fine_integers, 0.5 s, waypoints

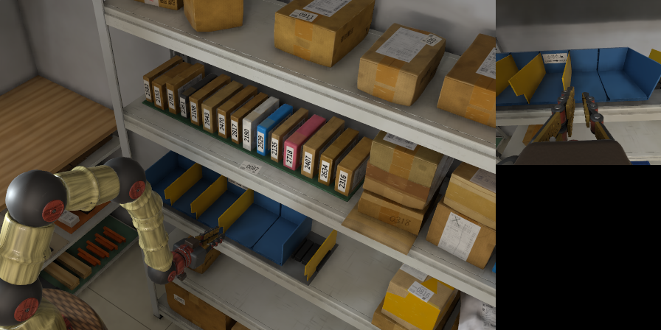R 692 -16 91, 94 1 -35, 2 -100 0, 15. Base. Camera -233 -797 1483, 61 43 -67, 58 -81 0
69168,-1606,9120,-25713,-189,-17886,1500,0,0,0

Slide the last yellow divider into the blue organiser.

69575,-22319,8946,-25702,-180,-17904,1500,-14,3,5
